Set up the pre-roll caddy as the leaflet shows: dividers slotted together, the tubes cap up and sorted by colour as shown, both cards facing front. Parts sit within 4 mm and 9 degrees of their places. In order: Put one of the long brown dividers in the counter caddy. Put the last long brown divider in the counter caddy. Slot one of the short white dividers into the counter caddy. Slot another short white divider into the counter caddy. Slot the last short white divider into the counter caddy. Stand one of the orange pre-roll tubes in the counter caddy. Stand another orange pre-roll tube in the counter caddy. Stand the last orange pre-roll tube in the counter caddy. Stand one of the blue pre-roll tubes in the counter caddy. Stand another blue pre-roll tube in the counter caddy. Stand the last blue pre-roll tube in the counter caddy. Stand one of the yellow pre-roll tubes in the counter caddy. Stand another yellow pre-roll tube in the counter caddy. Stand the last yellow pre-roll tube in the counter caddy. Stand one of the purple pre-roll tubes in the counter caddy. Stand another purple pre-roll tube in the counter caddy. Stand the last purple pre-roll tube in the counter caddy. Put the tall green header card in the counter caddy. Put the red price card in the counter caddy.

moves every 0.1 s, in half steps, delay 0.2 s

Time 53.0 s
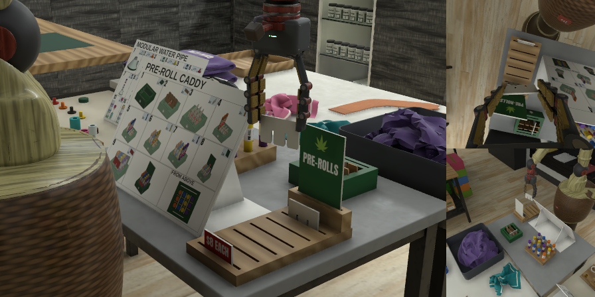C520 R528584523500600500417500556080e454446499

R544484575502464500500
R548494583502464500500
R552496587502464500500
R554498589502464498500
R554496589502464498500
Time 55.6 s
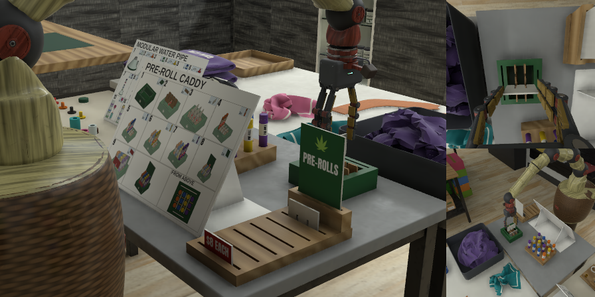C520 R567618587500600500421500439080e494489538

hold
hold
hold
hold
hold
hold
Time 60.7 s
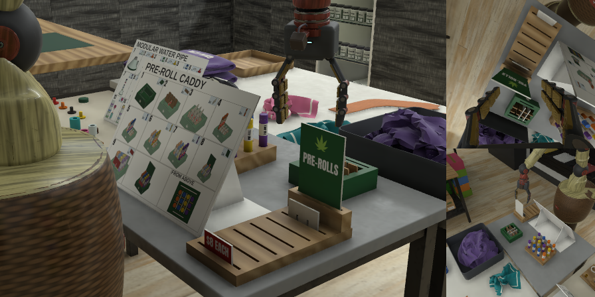C520 R544590537504600505407502536098e467452505

R492564484500536500500
R496586496500534500500
R496598498502532500500
R498600498502530498500
R498590498502526498500
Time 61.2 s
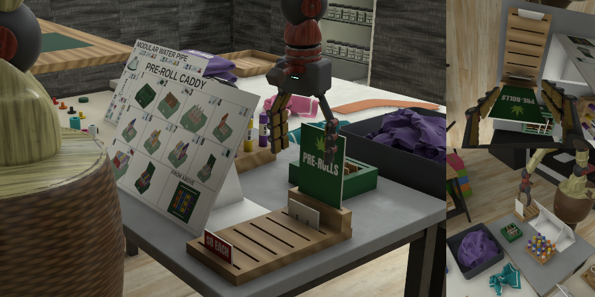C520 R541608529505600505426500567098e472456504

R496568498500516498500
R498542498500508498500
R498520498
R498508498
hold
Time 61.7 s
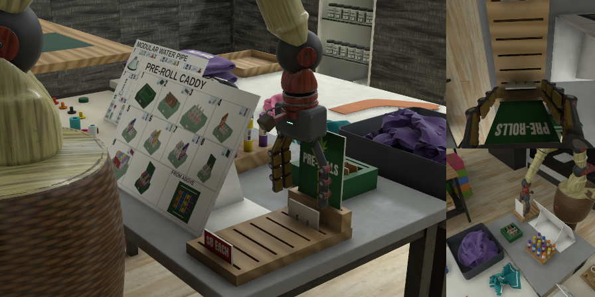C520 R541627528507600505439500579098e483468508

hold
hold
hold
hold
R498498500
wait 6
R500504500
R500514500
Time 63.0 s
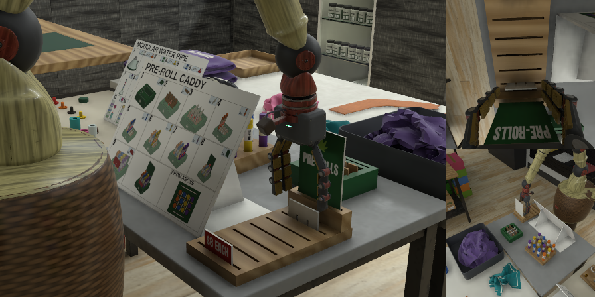C520 R541628529507600505438500579098e484469508

R498520500
R498518498500500500460
R498510498502500500460
R498504498502502500460
hold
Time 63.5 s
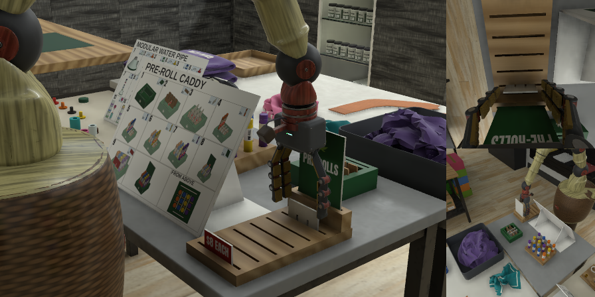C520 R541632529507600505438500579098e486472509

R500498498500500500460
R500498500500498500460
R498498500500500500490
R498498500500500498490
R498496498500500498490
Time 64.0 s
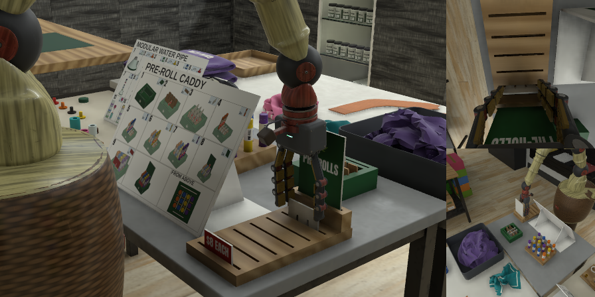C520 R541633529506600506439500579081e487472509

R498484498
R500468498
R500446500
R498432500
R496432498
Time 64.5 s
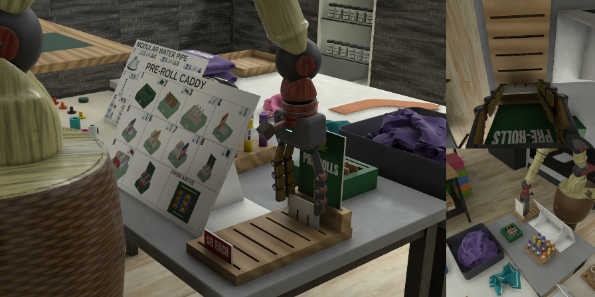C520 R541629529507600505439500579080e485470508

R498446498
R500468498
R502482500
hold
R498494498
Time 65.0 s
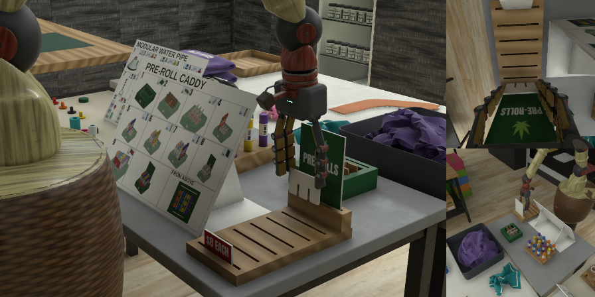C520 R541616529507600505439500579080e477462506

hold
hold
hold
hold
R498484498500496500500
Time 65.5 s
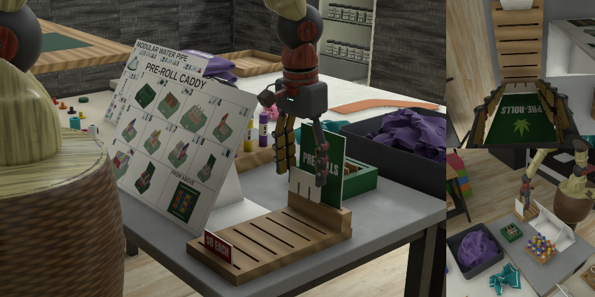C520 R541615529507600505439500579080e477461506

R498466498500492500500
R498436498500484500500
R500412500500476500500
R500396500500470502500
R500392498500466502500
R500396498500466502500
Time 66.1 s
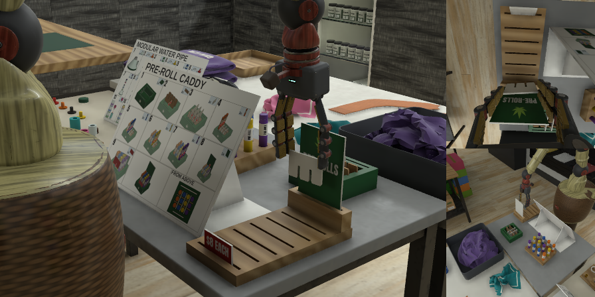C520 R541604529507600506430500572080e470455503

R502406502500466500500
R508430510500464500500
R513454524500462500500
R525476543500462502500
R535490559500462500500
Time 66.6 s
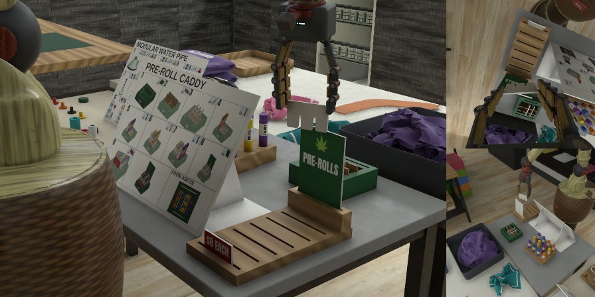C520 R541579530505600508411501547080e458447500

R544504573500464500500
R548514583502464500500
R548522583502464498500
R546522579502464498500
R544522577502462498500
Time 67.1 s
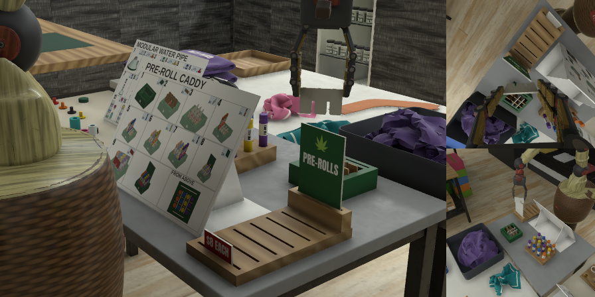C520 R551578546500600508401499514080e469452508

R544524575504462498500
R540530571504462498500
R539536565502462498500
R533548557502462498500
R529560547502462498500
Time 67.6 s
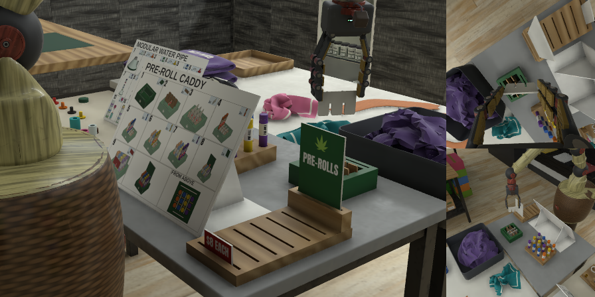C520 R562585566498600508401499483080e483465520

R523574537502462498500
R517586528502464498500
R510586516502472498500
R504574504502478498500
R502550498502488498500
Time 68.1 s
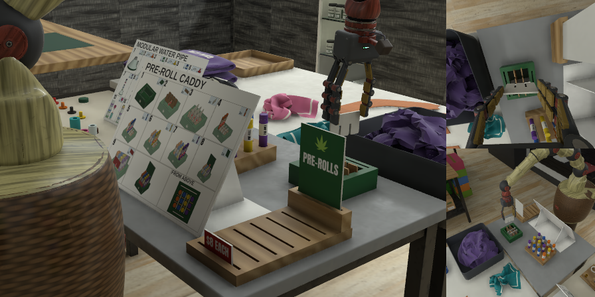C520 R571604580494600507415499447080e494482530

R498530494502496498500
R498514496
R498508496
hold
hold
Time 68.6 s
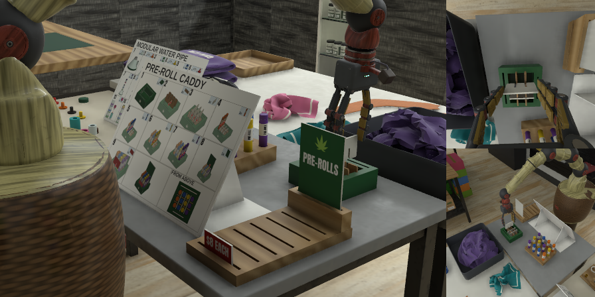C520 R571617581495600507421500438080e498490532

hold
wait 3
R498496496
hold
hold
hold
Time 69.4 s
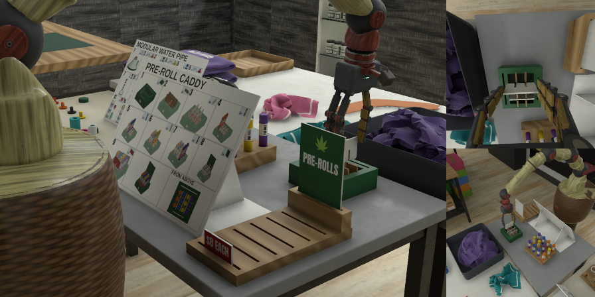C520 R572617581495600507421500438080e498490533

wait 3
R496504496
R494512498500502500500
R494520498
R498524498
R498526496
R498526496
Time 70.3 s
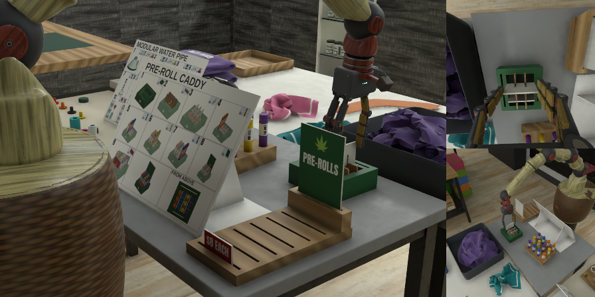C520 R571621581495600507421500439080e499491533

R498526496
R498526498
R498524498
R498520498
R498512496
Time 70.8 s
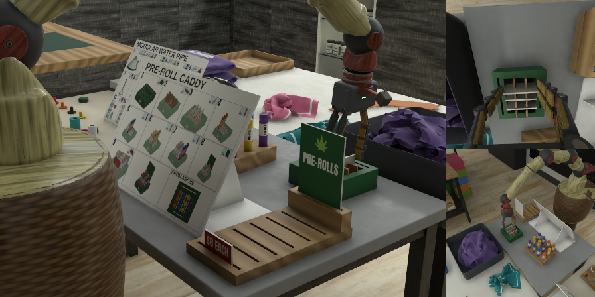C520 R571629581495600507421500439080e501496534

hold
hold
R498498496500500500514
R498498498500500500511
hold
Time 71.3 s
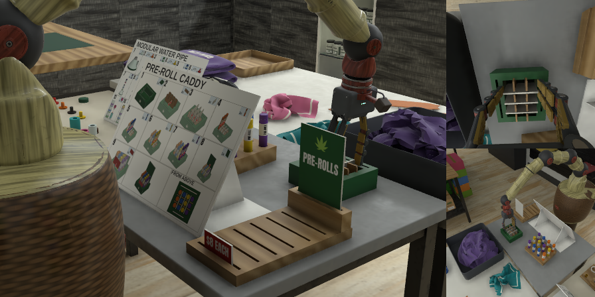C520 R571631581495600507421500439080e502498535

hold
hold
hold
hold
hold
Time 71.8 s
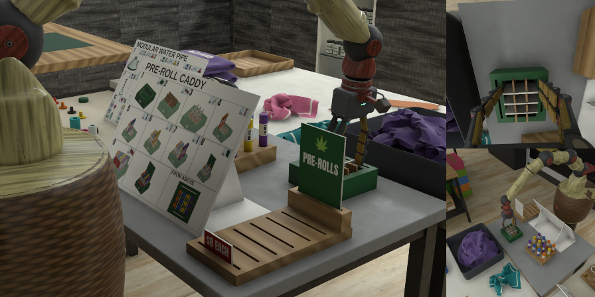C520 R571632581494600507421500439091e502498535

hold
hold
hold
R498494496
R498480496
R496464498500498500460
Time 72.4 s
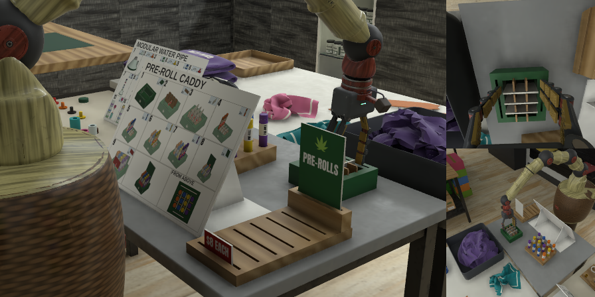C520 R571632581494600507421500439092e502498535

R486446506500492498460
R468438515500484498460
R441440533498478498500
R419452544498478500460
R409464550498478500460
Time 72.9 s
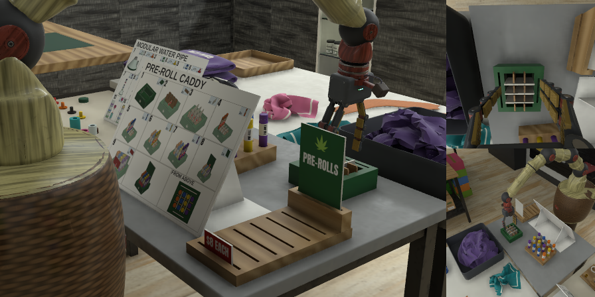C520 R568622583495600507424501435090e497491534

R409470552498480498460
R405474552498478498466
R405474552498476500500
R407474552500474500500
R407474552500474500500
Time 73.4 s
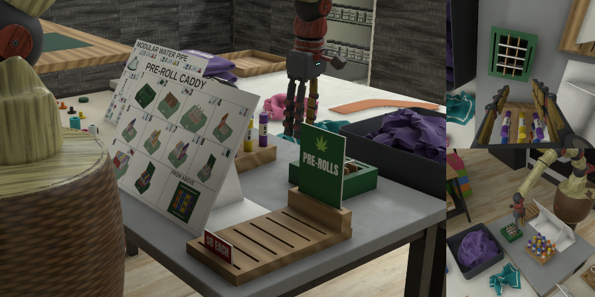C520 R545613596497600504439501421050e483479540

R405476552498472498500
R405474552498474498500
R403476552500474500500
R405476552500476500500
R405478552498478500500
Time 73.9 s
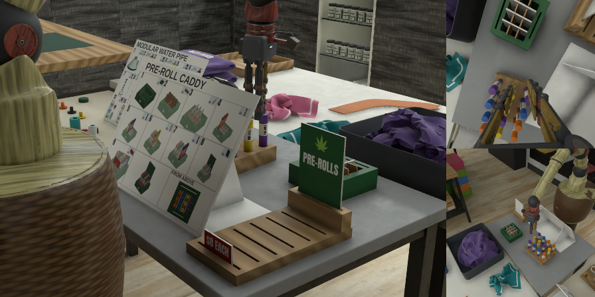C520 R520608611498600502460501409034e468472547

R407484552498480500500
R417500546500478498500
R433516537500478498500
R460526521500484500500
R484528508500490502500
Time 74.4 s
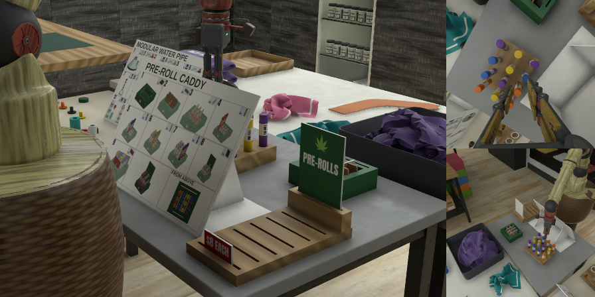C520 R498604624499600500477500403034e455470553

R498520498
R500508496
hold
hold
hold
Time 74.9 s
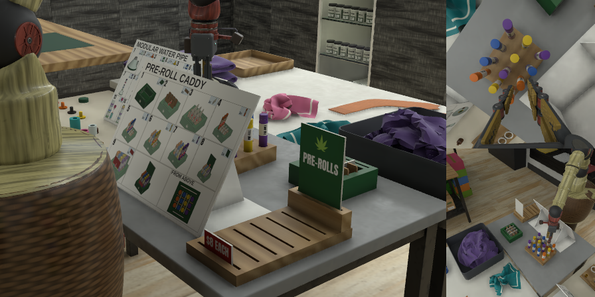C520 R491611628500600499488499401034e453473557

R500498498
Re508498514
hold
R498496496
hold
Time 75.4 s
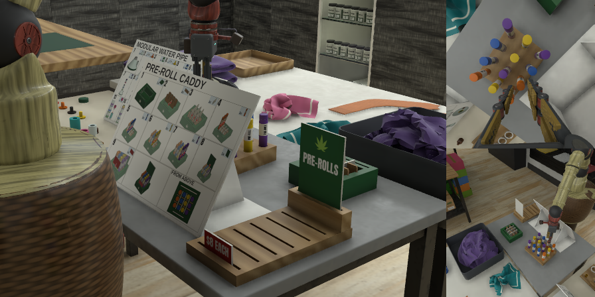C520 R490611628500600500488499401034e454473557

hold
hold
R498506498
R498514496
R498518496
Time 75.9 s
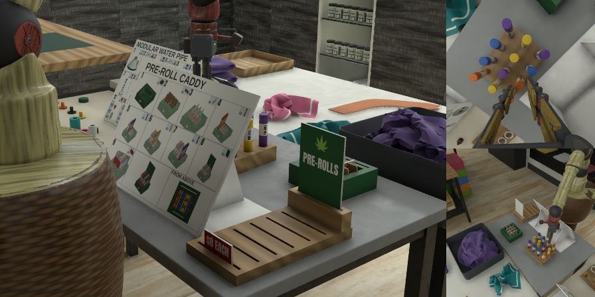C520 R490611628500600500488500401034e454472557

R498516498502500498481
R498512496
R498504496500500500500
hold
hold
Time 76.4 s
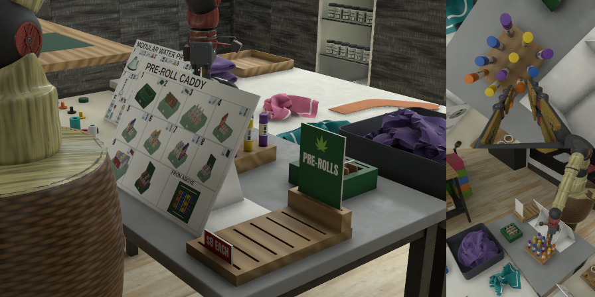C520 R490616628500600500488500401034e454475559

R498498496
hold
hold
R498496496500500500493
R500484496500500500504
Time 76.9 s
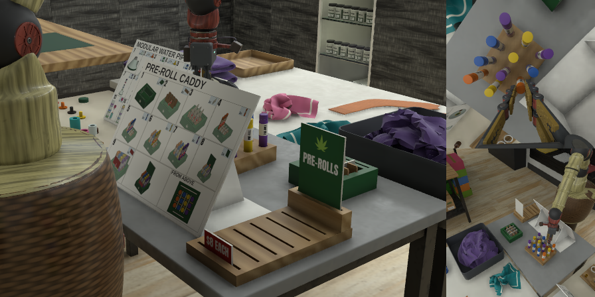C520 R490616628500600500488500401020e454475559

R500468498
R500444498
R498430498
R498430498
R498446498
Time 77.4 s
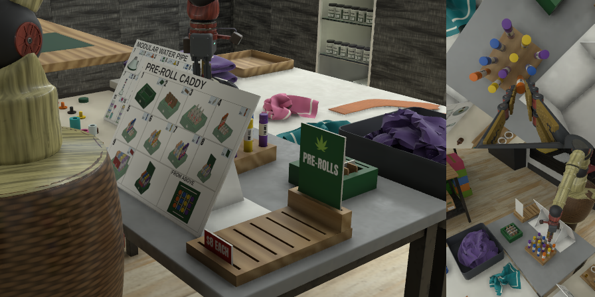C520 R490608628500600500488500401020e453472557

R500466498
R500480498
hold
hold
hold
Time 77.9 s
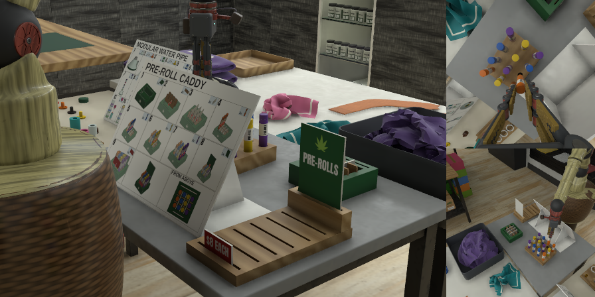C520 R490599628500600500488500401020e451466553

R498482498
R500466498
R504446496
R510436490
R536440483
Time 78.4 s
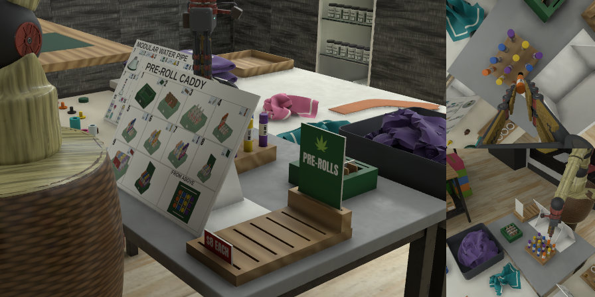C520 R490594628500600500488500401020e450465552

R565454473
R587474466
R597486464
R597496460
R597498462
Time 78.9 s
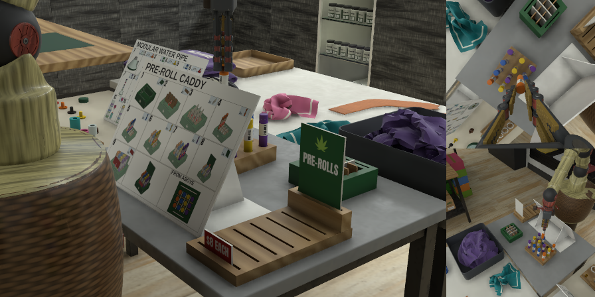C520 R505583622499600500488500401020e454461546

R595500460
R595498460
R595500460
R597502462
R597504462
